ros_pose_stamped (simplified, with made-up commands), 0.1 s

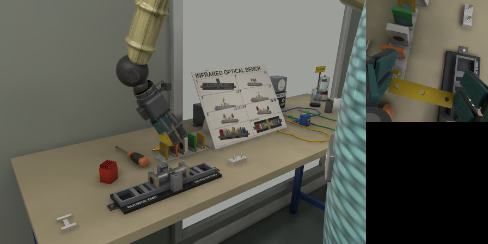R 623 -434 118, -27 -43 -86, -84 54 -1, 87. Camera 213 299 433, 43 -85 -32, -89 -45 0
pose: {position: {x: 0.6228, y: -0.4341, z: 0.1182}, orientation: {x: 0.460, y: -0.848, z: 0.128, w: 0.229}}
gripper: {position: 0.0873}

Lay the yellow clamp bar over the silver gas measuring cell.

pose: {position: {x: 0.5951, y: -0.3858, z: 0.1199}, orientation: {x: 0.479, y: -0.837, z: 0.132, w: 0.230}}
gripper: {position: 0.0800}
